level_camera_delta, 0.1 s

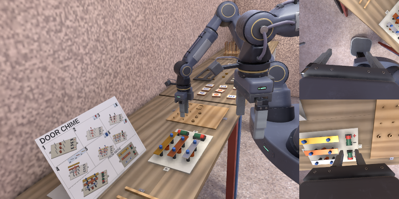R 126 520 1064, 0 100 0, 51 0 86, 36. L 219 292 523, 0 100 0, 1 0 100, 110. Base. Camera 651, -3 38 93, 100 9 0

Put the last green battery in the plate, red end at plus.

R505483497500500500500 L500500500 B500500500
